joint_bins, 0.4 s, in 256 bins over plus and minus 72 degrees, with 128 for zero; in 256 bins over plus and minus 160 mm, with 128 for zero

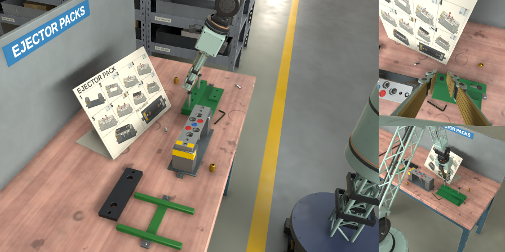R joints 85 40 113 6 7 -7, 104 -819 151, 4 -33 -94, -100 -9 -1, 34. Torso joints 234. Camera 1184 -546 821, -76 -18 -63, -28 96 6

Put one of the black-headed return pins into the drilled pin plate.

128 128 128 124 128 132 50 128
